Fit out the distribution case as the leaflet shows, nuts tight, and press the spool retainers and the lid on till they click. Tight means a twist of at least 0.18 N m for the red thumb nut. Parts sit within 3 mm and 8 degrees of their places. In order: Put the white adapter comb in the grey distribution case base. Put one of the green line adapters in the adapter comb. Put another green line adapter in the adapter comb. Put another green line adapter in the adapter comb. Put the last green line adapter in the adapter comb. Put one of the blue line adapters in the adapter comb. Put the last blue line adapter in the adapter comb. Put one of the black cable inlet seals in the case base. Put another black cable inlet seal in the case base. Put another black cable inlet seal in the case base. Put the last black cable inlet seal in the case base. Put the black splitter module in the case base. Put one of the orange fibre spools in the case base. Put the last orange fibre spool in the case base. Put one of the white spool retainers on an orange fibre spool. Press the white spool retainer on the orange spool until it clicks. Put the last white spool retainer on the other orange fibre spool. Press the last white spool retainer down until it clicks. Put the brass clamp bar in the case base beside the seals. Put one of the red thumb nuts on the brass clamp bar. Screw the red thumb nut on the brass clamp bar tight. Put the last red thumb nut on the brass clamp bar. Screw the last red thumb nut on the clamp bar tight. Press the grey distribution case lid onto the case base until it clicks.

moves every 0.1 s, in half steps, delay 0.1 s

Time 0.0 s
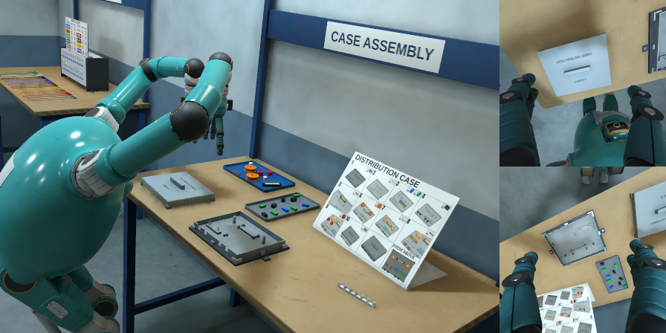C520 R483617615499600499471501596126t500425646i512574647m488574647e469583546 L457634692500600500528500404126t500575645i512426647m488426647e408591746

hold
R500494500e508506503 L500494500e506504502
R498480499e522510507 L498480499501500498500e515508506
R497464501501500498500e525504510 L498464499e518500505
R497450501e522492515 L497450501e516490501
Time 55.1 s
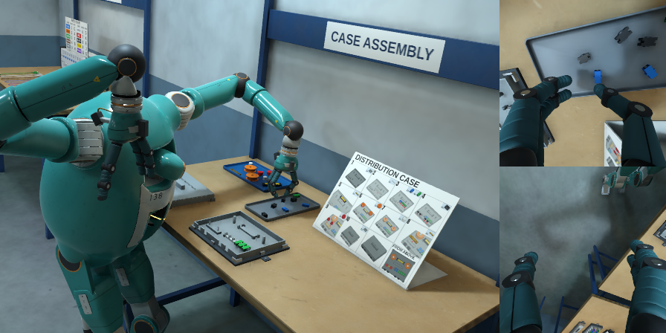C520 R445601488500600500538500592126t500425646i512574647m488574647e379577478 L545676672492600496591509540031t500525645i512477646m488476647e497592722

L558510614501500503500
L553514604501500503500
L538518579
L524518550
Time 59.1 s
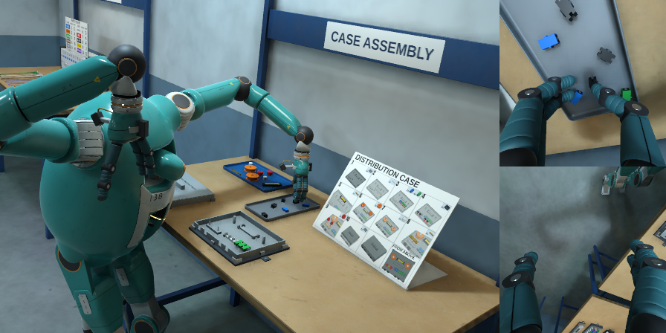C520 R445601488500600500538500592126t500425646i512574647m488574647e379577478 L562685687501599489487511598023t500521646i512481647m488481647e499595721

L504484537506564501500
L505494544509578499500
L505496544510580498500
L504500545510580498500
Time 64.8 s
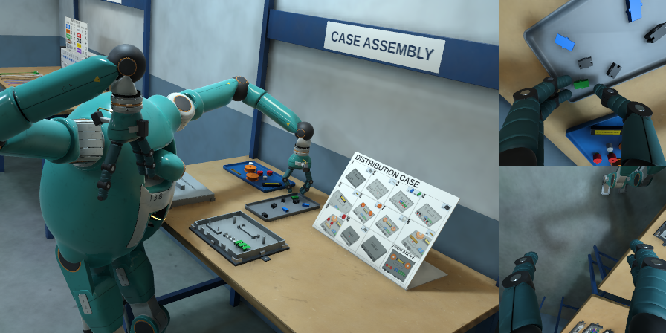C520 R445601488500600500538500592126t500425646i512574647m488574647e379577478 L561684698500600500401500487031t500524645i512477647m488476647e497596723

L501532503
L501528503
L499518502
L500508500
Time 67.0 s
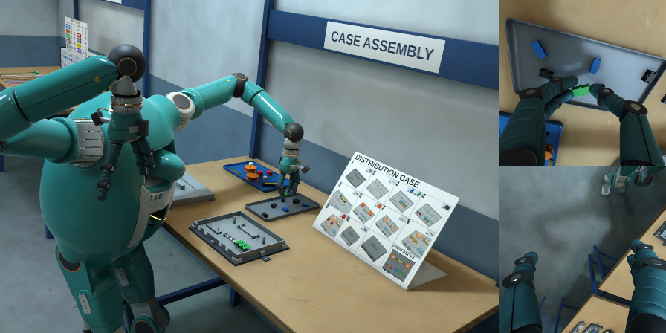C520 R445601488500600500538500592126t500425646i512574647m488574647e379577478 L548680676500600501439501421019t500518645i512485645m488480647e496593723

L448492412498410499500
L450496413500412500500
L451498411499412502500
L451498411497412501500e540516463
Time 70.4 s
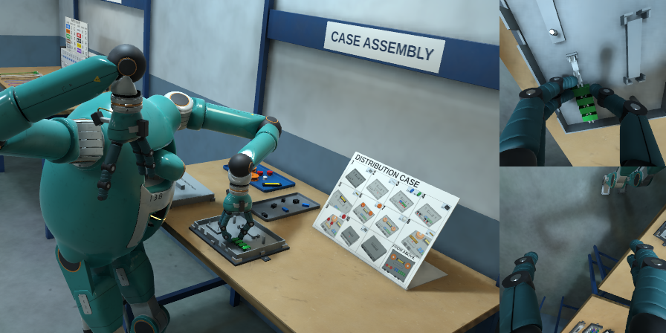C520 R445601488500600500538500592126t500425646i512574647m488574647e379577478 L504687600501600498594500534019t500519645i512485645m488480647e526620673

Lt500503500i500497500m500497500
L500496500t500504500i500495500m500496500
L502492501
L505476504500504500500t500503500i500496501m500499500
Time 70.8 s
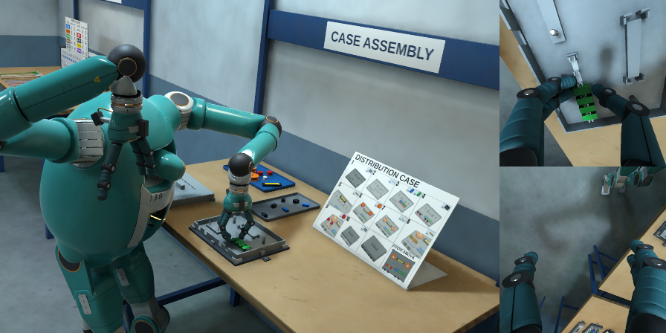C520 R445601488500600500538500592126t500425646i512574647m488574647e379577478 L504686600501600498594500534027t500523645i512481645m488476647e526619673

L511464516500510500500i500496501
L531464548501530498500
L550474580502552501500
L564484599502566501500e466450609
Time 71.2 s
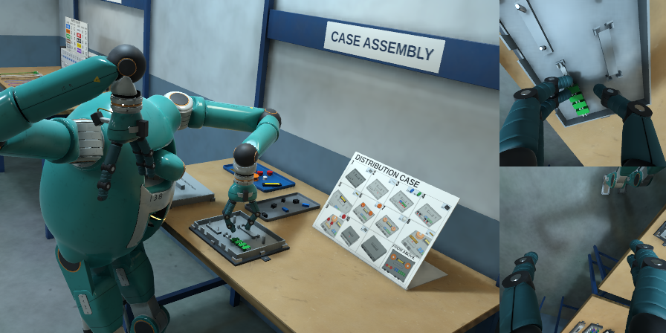C520 R445601487500600500538500592126t500425646i512574647m488574647e379577478 L511679610501600498599499512031t500524645i512478646m488476647e524612685

L568490605502570501500i500499501e456452607
L570494606502570501500e449458598
L568498605502570501500e446464584
L569500608503572499500e447466573
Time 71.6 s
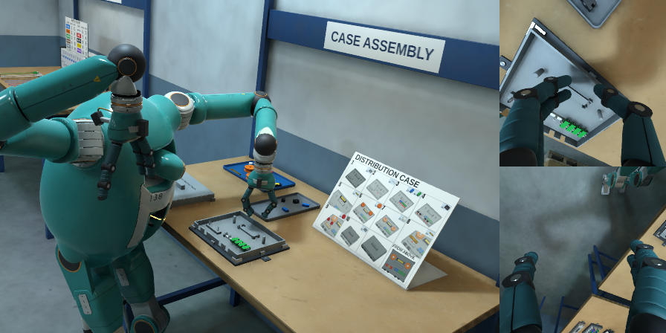C520 R445601488500600500538500592126t500425646i512574647m488574647e379577478 L526677633500600499592500461031t500524645i512477647m488476647e514602706

L568502605503572499500
L568506605502572501500
L568506605500572500500
L565512602501570498500
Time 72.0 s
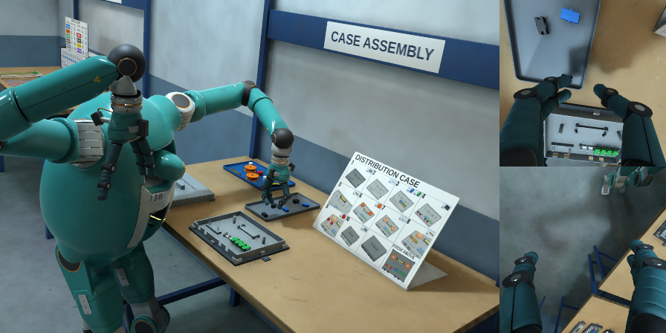C520 R445601488500600500538500592126t500425646i512574647m488574647e379577478 L539678653499600500565500424031t500524645i512477647m488476647e506598715

L561516592501562498500
L543520567503546499500
L525522539503528499500
L510514517501514498500
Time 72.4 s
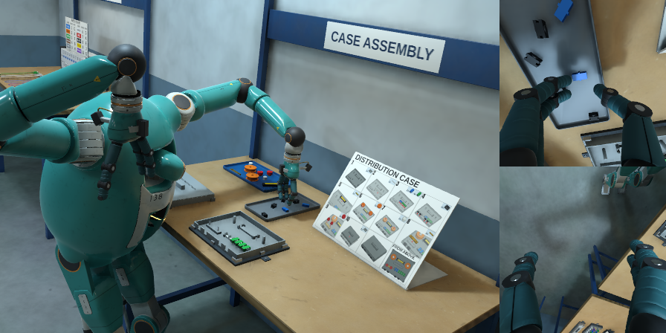C520 R445601488500600500538500592126t500425646i512574647m488574647e379577478 L550682670500600500531500405031t500524645i512477647m488476647e501597720

hold
L500500500
hold
hold
hold
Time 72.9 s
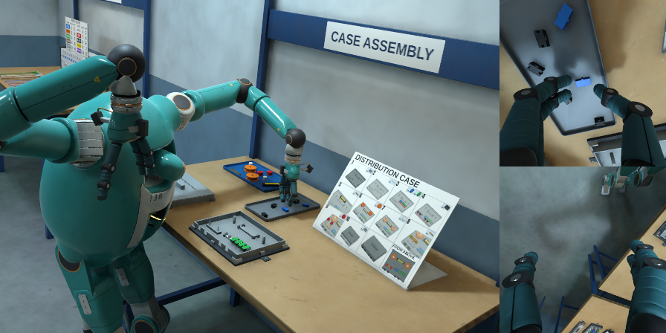C520 R445601488500600500538500592126t500425646i512574647m488574647e379577478 L551683671500600500527500404031t500524645i512477647m488476647e500597720

L501506498500498500500
L501514498
L500526500500498500500
L503532499500496500500
L501528498
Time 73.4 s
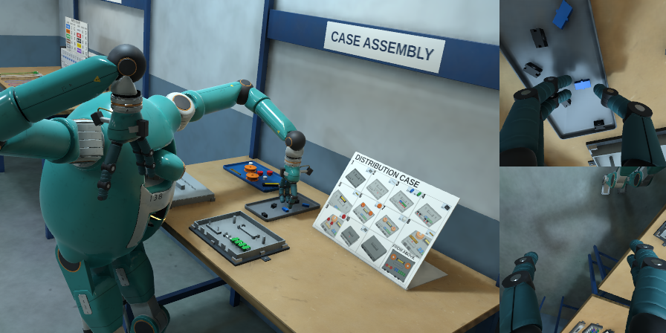C520 R445601488500600500538500592126t500425646i512574647m488574647e379577478 L551687671500600500529500404031t500524645i512477647m488476647e502600719

L500518500
hold
hold
L500502500
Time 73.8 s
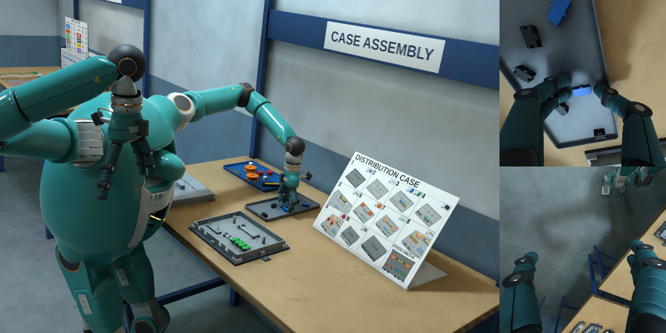C520 R445601488500600500538500592126t500425646i512574647m488574647e379577478 L551691671500600500530500405031t500524645i512477647m488476647e502601719

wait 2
Lm500501500
Lt500495500i500506500m500505500
hold
Lm500505500
Li500502500m500502500
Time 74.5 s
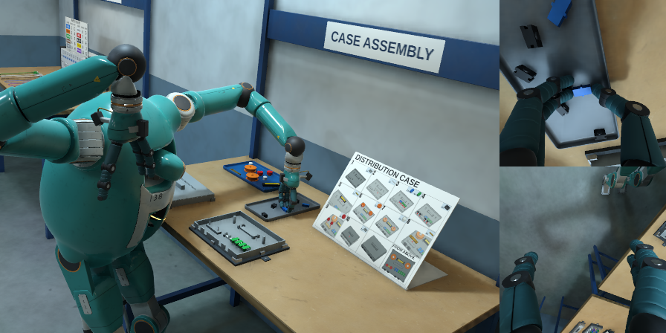C520 R445601488500600500538500592126t500425646i512574647m488574647e379577478 L551691671500600500530500405023t500520645i512482647m488479647e502601719

Lt500496499i500503499m500504499
Lt500494498i500504498m500505498
L498490499t500494498m500506498
L495470496500498500500i500503499
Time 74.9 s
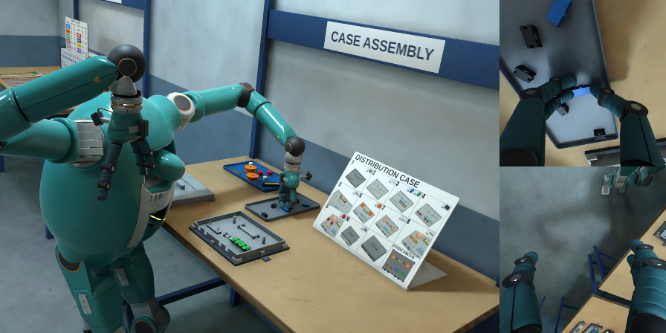C520 R445601488500600500538500592126t500425646i512574647m488574647e379577478 L551690671500600500530500405019t500519645i512485645m488480646e502601719

L482456475500482500500
L458456441499458502500e502478494
L439464415499442502500
L431474403500434500500
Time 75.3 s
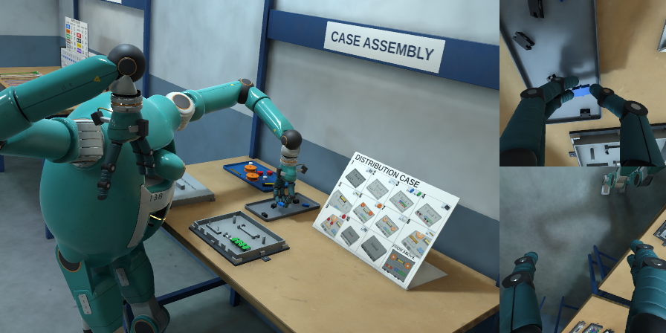C520 R445600488500600500538500592126t500425646i512574647m488574647e379577478 L543681660500600500554500416018t500518645i512486645m488480646e503597718

L426486398500428500500
L426490398500426500500
L425492396497426501500
L425496396497426501500
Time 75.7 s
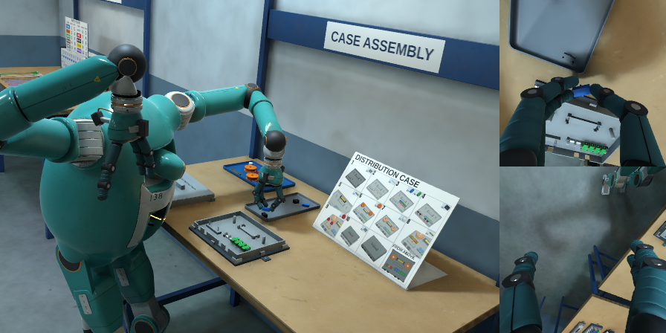C520 R445601488500600500538500592126t500425646i512574647m488574647e379577478 L529678641500600500586500449018t500518645i512487645m488480646e508600712

L424502398499426502500e556532420
L424504398499426502500e556534405
L429508402500430500500e548540399
L432510405498434499500e537544394
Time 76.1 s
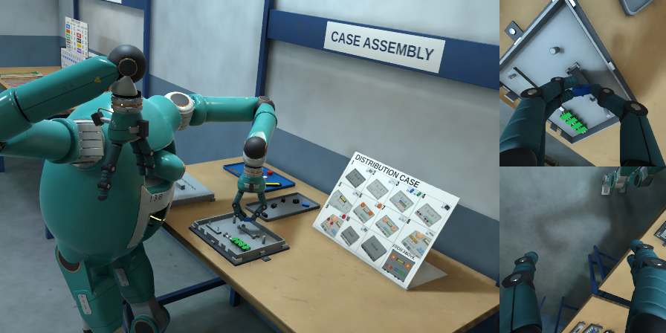C520 R445601488500600500538500592126t500425646i512574647m488574647e380577478 L510679616500600500600500507018t500518645i512487645m488480646e523610690

L443516421497444501500e524540408
L461522448499460502500
L482516475500478500500
L493510491
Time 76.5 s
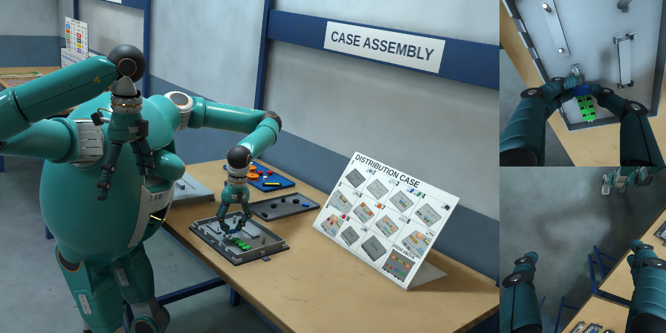C520 R445601487500600500538500592126t500425646i512574647m488574647e379577478 L502682604500600500593500536018t500518645i512487645m488480646e526616676

hold
hold
hold
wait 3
L502502501500504504500
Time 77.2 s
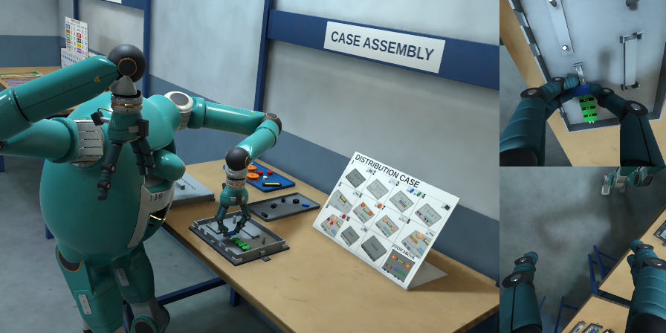C520 R445601488500600500538500592126t500425646i512574647m488574647e379577478 L501683604500600499593500537018t500518645i512487645m488480646e526617675

L503504503501508507500
L503510503
L502516501
L500518500
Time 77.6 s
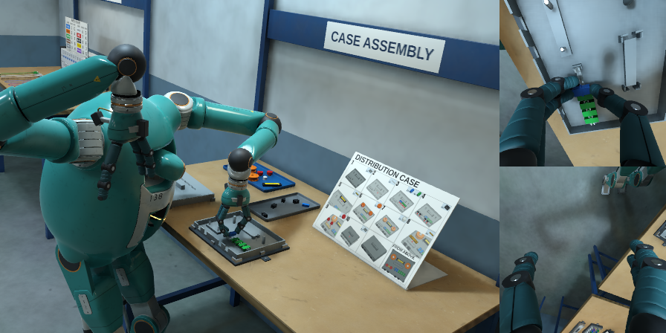C520 R445601488500600500538500592126t500425646i512574647m488574647e379577478 L502684604497600500594503534018t500518645i512487645m488480646e526617675

L500514500
hold
L500502500
hold
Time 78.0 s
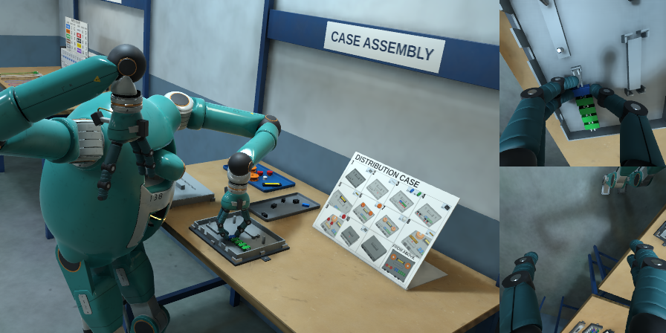C520 R445601488500600500538500592126t500425646i512574647m488574647e379577478 L502687604497600500594503534018t500518645i512487645m488480646e526619675

hold
Lt500498499m500503499
L500498500t500499500m500501500
Lt500502500i500498500m500498500
Lt500503500i500497500m500497500
L500496500t500504500i500495500m500496500
L500492500
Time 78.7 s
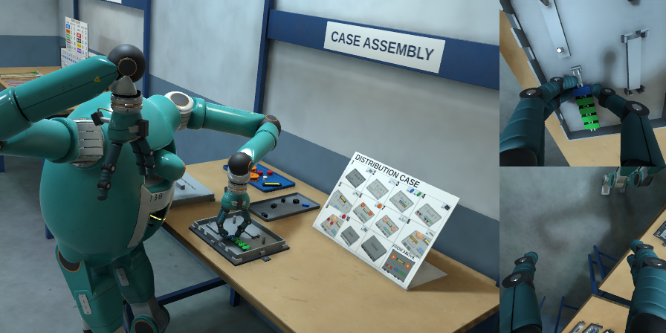C520 R445601488500600500538500592126t500425646i512574647m488574647e379577478 L502687604497600500594503534023t500521645i512485645m488478647e526619675

L504476506500502500500t500503500i500494501m500499500
L514464517i500495501m500501500
L542466549500506500500m500501500
L568476579500510500500i500497501
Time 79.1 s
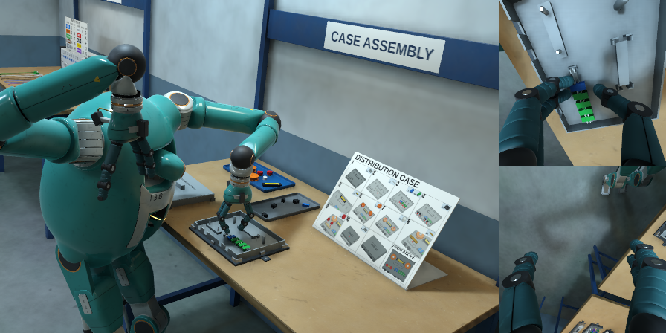C520 R445601487500600500538500592126t500425646i512574647m488574647e379577478 L506680609497600500595503532030t500524645i512479646m488476647e525614682

L581484596500512500500
L585490600501514498500e456454597
L585494600501514498500
L585496600501514498500
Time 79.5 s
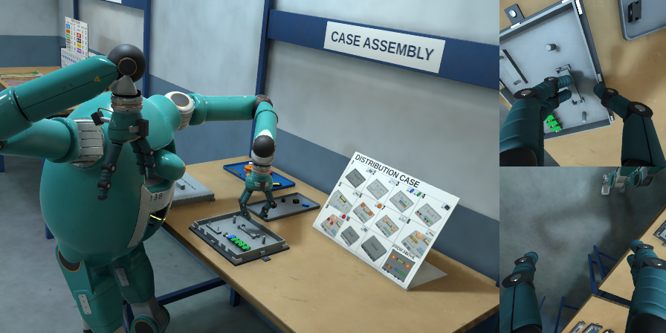C520 R445600488500600500538500592126t500425646i512574647m488574647e379577478 L522678627498600500597502524031t500524645i512477647m488476647e518607699

L586498603501514498500
L586500603501514498500
L585502600501514498500
L585502600501514498500
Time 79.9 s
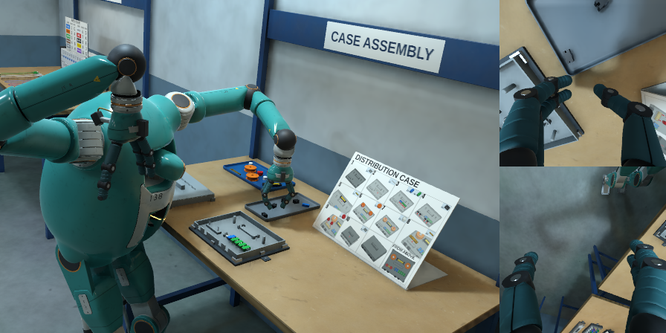C520 R445601488500600500538500592126t500425646i512574647m488574647e379577478 L543678652498600500599502512031t500524645i512477647m488476647e507600714

L585504600501514498500
L585508600501514498500
L583512597501514498500
L575516589501512498500e507508494
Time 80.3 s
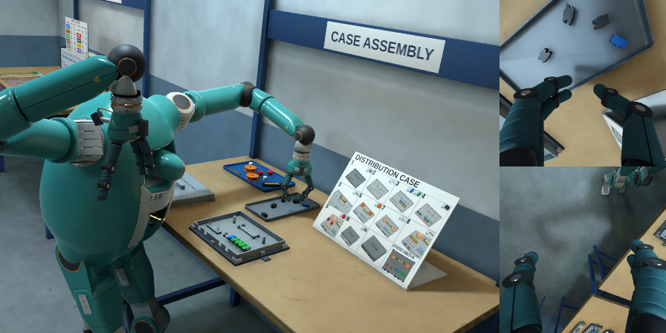C520 R445601488500600500538500592126t500425646i512574647m488574647e379577478 L562679673499600500600501502031t500524645i512477647m488476647e504600717

L556520563501508498500
L534520538501506498500
L514514517
L505504504
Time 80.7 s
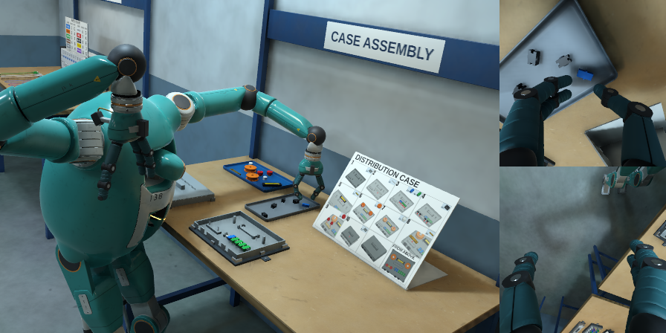C520 R445601488500600500538500592126t500425646i512574647m488574647e379577478 L570683683499600500600501498031t500524645i512477647m488476647e506602715

hold
hold
L500506500
L500514500
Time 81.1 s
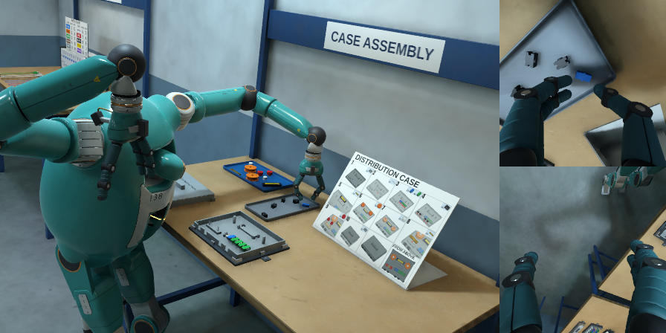C520 R445601488500600500538500592126t500425646i512574647m488574647e379577478 L570684683500600500600500498031t500524645i512477647m488476647e506603715

L500526500
L500532500
L501528498
L501520498
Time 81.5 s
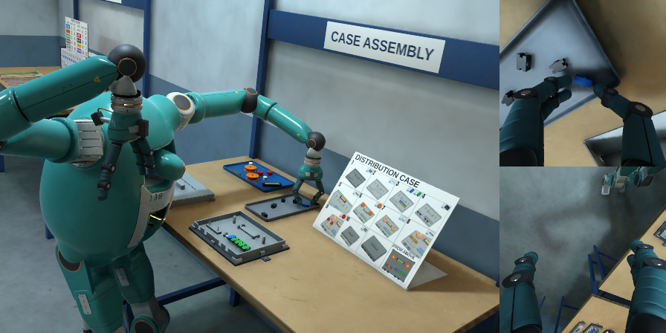C520 R445601488500600500538500592126t500425646i512574647m488574647e379577478 L570689683500600500600500498031t500524645i512477647m488476647e507605715

L500510500
hold
hold
Lt500496500i500505500m500505500
hold
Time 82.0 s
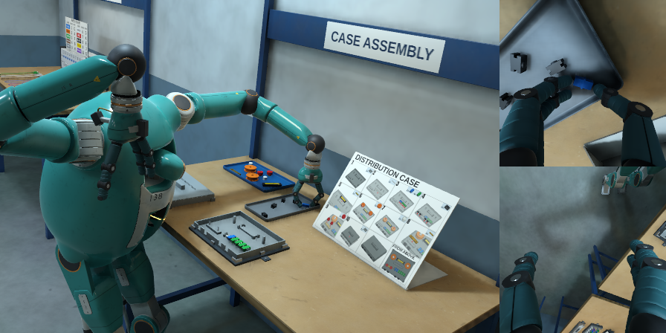C520 R445601488500600500538500592126t500425646i512574647m488574647e379577478 L570691683500600500600500498030t500524645i512477647m488477647e507606714

Li500505500m500505500
Lt500501500i500501500m500501500
Lt500497499i500503499m500501499
Lt500495499i500504499m500503499
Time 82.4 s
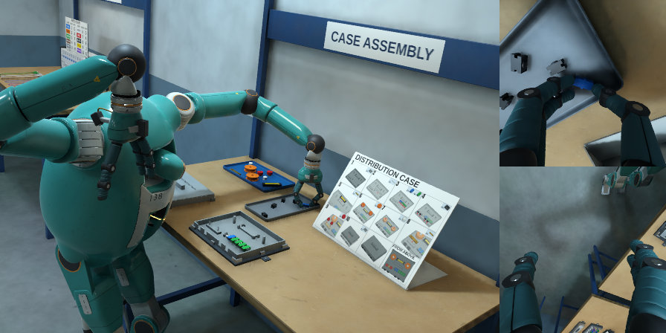C520 R445601488500600500538500592126t500425646i512574647m488574647e379577478 L570691683500600500600500498024t500522645i512481647m488481646e507606714

L500490500501502498500
L497470497501504498500t500495499i500505499
L484456476498514499500i500506499m500503500
L461454440499532502500i500507498
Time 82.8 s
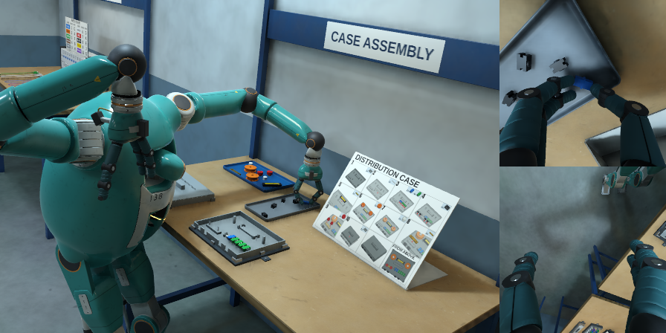C520 R445600488500600500538500592126t500425646i512574647m488574647e379577478 L569685681500600500600500493020t500519645i512481647m488484646e506603716

L447460410500548500500t500496499
L446470394500558500500t500495499i500507498
L453480386499562502500
L462486381499564502500e538510458
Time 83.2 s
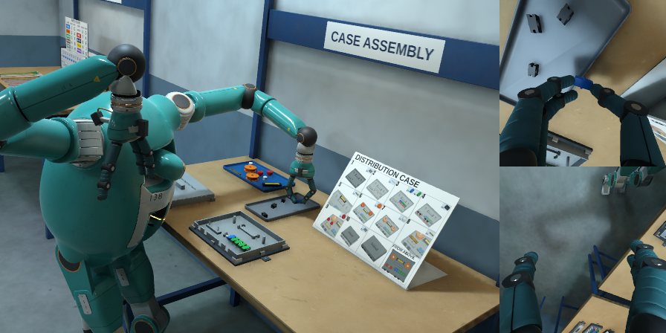C520 R445601488500600500538500592126t500425646i512574647m488574647e379577478 L559679663501600500591499459019t500519645i512481647m488486646e506601715

L471490376500564500500e547514442
L480492374500564500500e553520427
L492492377499560502500
L501498383499556502500
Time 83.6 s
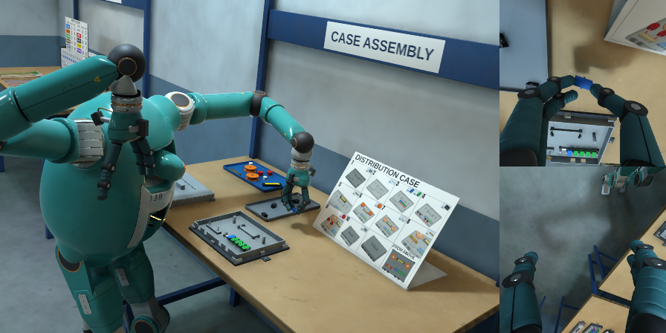C520 R445601488500600500538500592126t500425646i512574647m488574647e380577478 L553676636500600500562500421019t500519645i512481647m488486646e516604703

L507496403500546500500
L508500431500534500500
L505500463500518500500
L504500486498506499500
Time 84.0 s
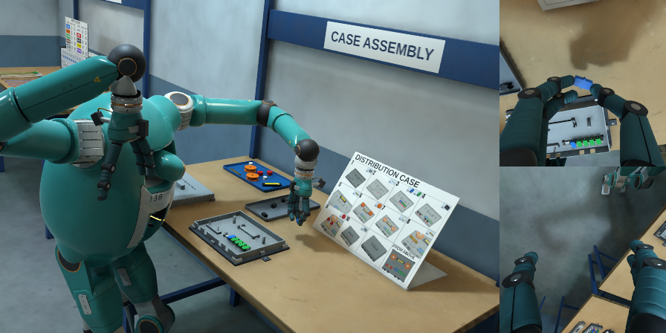C520 R445601487500600500538500592126t500425646i512574647m488574647e380577478 L554676617500600500535500406019t500519645i512481647m488486646e524608687

hold
hold
L500500500500500500500
B497501505
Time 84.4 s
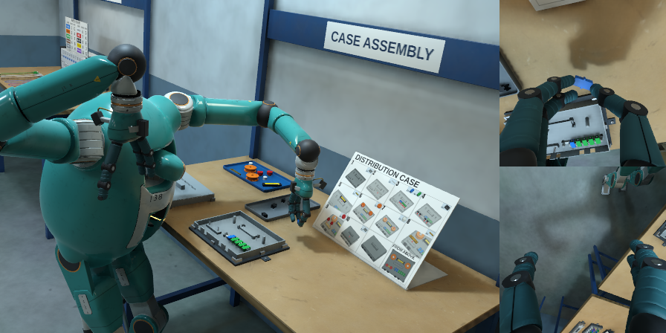C520 R445601488500600500538500592126t500425646i512574647m488574647e380577478 L554676617500600499534500406019t500519645i512481647m488486646e524609685

B487505519
B473510537
B463513551
B460514555
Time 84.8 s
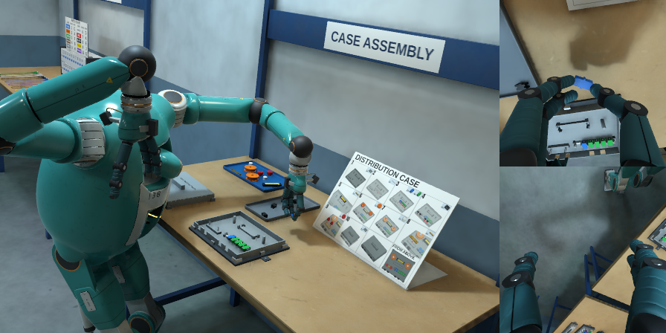C520 R449601498499600500529500596126t500425646i512574647m488574647e385577482 L545676637500600500543500410019t500519645i512481647m488486646e509609702

B464513549
B476509534
B490504515
hold
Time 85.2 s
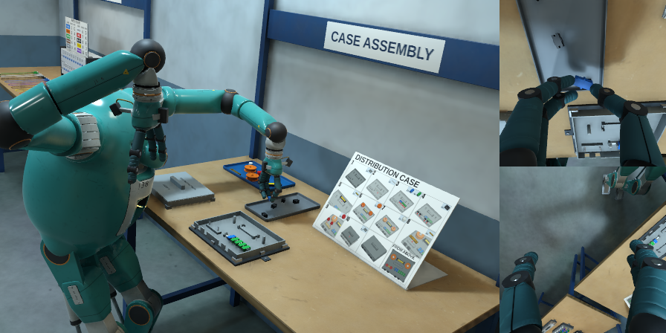C520 R451600511500600500519500598126t500425646i512574647m488574647e390577488 L532676659500600499552499415019t500519645i512481647m488486646e489609720

hold
hold
hold
hold
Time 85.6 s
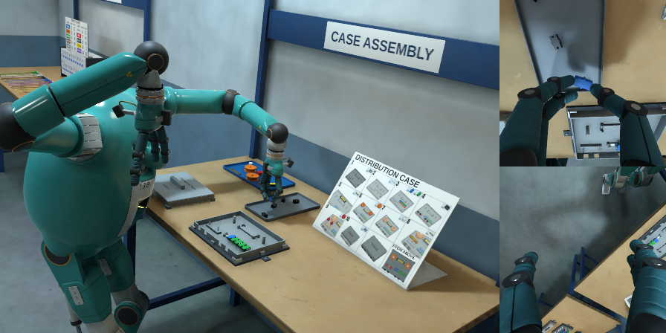C520 R452601510500600500519500598126t500425646i512574647m488574647e390577487 L533676658500600500552500415019t500519645i512481647m488486646e490609719

hold
hold
hold
hold
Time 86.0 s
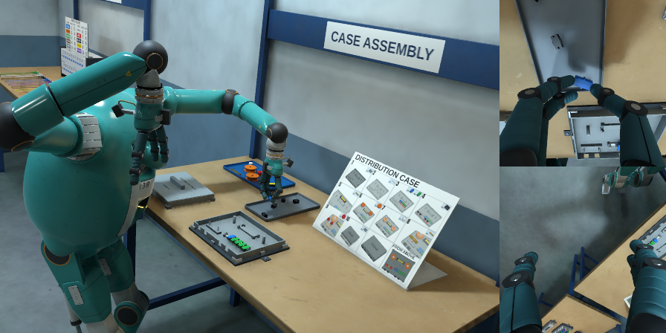C520 R452601510500600500519500598126t500425646i512574647m488574647e390577487 L533676658500600500552500415019t500519645i512481647m488486646e490609719

L489498485500510500500
L476498464500524500500
L459498437500542500500
L441498413500558500500
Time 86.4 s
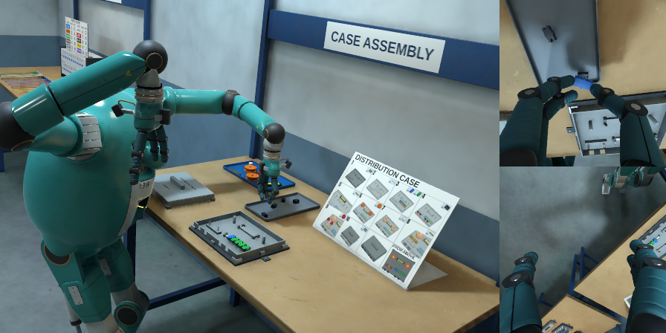C520 R452601510500600500519500598126t500425646i512574647m488574647e390577487 L529676653500600500541500409019t500519645i512481647m488486646e490609718

L432500399500566500500
L428504396500570500500
L427508395500572500500
L428510394500572500500
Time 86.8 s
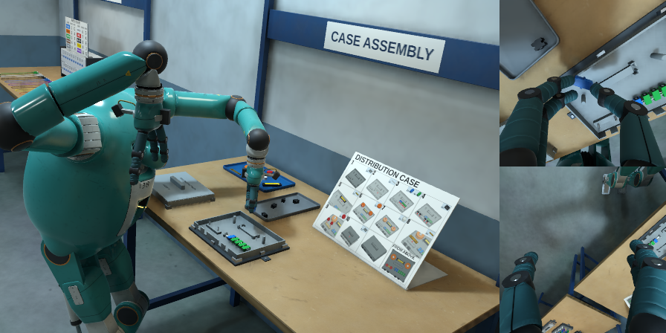C520 R452601510500600500519500598126t500425646i512574647m488574647e390577487 L512676629500600500485500401019t500519645i512481647m488486646e497612702

L430514398500568500500
L436518407498562499500
L455522432497546500500
L474522460499526502500
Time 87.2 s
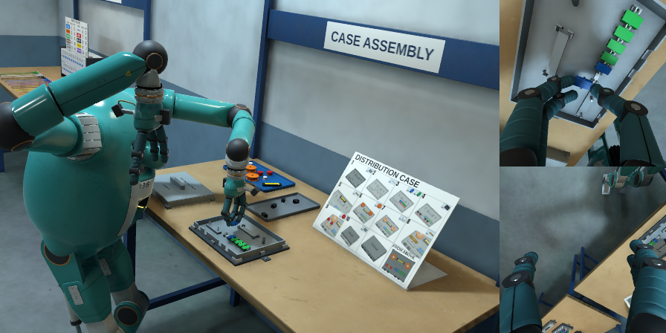C520 R452601510500600500519500598126t500425646i512574647m488574647e390577487 L499680609500600499443500418019t500519645i512481647m488486646e500616685

L489514485500512500500
hold
L500500500
hold
hold
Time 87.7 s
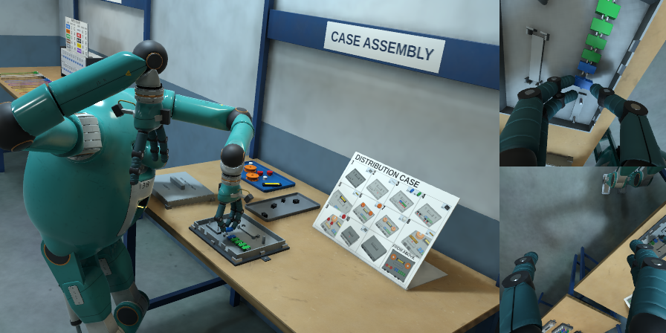C520 R452601510500600500519500598126t500425646i512574647m488574647e390577487 L497682607500600499439500421019t500519645i512481647m488486646e500617683

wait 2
L497504500497494498500
L496508499495490497500
L497514500
L502518501
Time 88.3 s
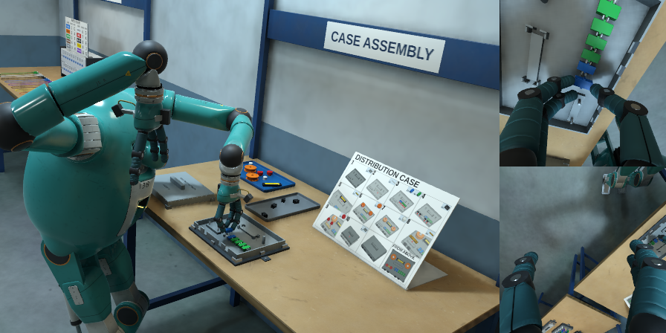C520 R452601510500600500519500598126t500425646i512574647m488574647e390577487 L497683607502600497442499419019t500519645i512481647m488486646e500617683

L500520500
L500516500
L500510500
hold
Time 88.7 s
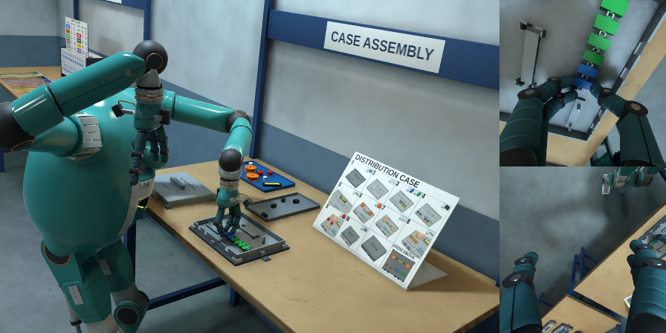C520 R452601510500600500519500598126t500425646i512574647m488574647e390577487 L497687607502600497442499418019t500519645i512481647m488486646e499620684

hold
L500500500t500496499i500506499m500501500
L500498500t500499500i500502500
Lt500501500i500499500m500499500
Lt500502500i500498500m500497500
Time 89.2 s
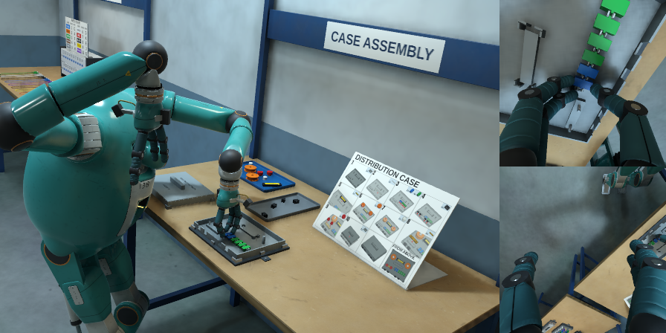C520 R452601510500600500519500598126t500425646i512574647m488574647e390577487 L497687607502600497442499418020t500520646i512480647m488486646e499620684

L500496500t500504500i500497500m500495500
L500492500i500497500
L502478504500498500500m500495501e502480504
L510464514500490500500i500500499
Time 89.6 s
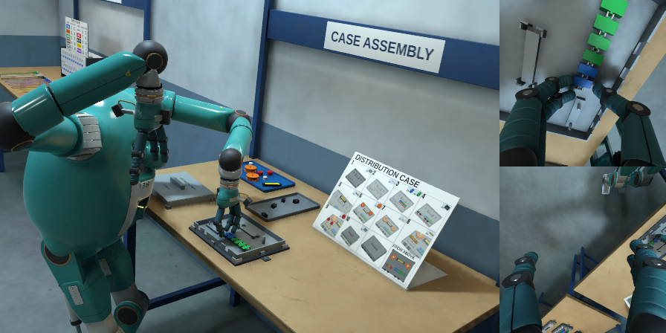C520 R452601510500600500519500598126t500425646i512574647m488574647e390577487 L497684607502600497443499418027t500523646i512477647m488482646e500618684

L528464544500470500500m500496501
L547474576502450501500
L559484597502438501500
L563490602502434501500
